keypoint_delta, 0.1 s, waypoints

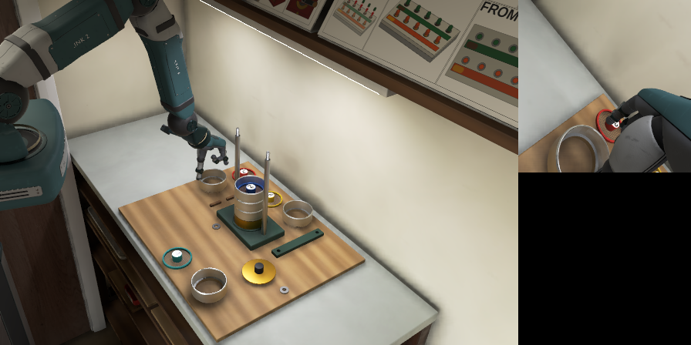R -106 853 1237, 0 100 0, 68 0 74, 63, tips 15 -7 124, 15 100 125, 6 43 74. Base. Camera 928, 2 57 82, 100 -3 0

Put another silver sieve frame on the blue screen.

R500525500502500503497500495t500501500i500500500m500500500 B500500501
